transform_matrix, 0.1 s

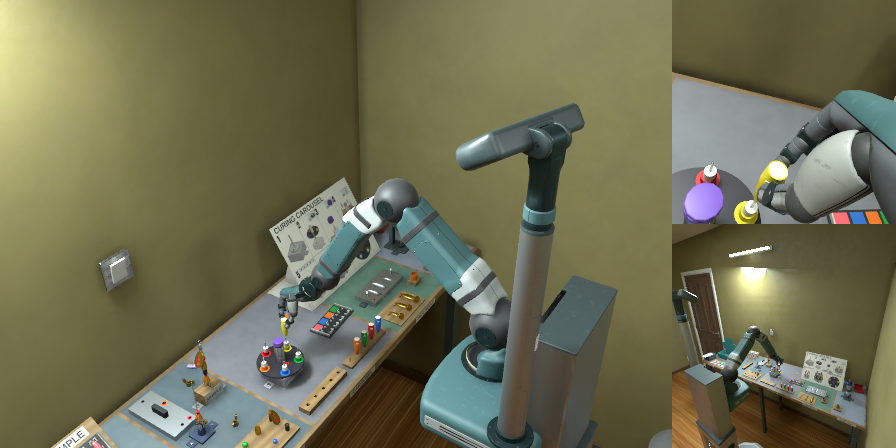R 666 32 149, 12 28 -95, 93 -37 0, 5, tips 15 33 124, 15 61 125, 7 45 63. Base. Camera -366 1064 1317, 54 -67 -51, -79 -61 -4
matrix: 0.354 0.928 0.117 0.666 0.883 -0.373 0.284 0.032 0.307 0.003 -0.952 0.149; gripper: 0.005; thumb: 0.015 0.033 0.124; index: 0.015 0.061 0.125; middle: 0.007 0.045 0.063
base: 0.000 0.000 0.000

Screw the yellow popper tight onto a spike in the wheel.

matrix: 0.344 0.933 0.109 0.665 0.892 -0.361 0.274 0.032 0.295 0.003 -0.956 0.142; gripper: 0.000; thumb: 0.016 0.038 0.123; index: 0.016 0.055 0.123
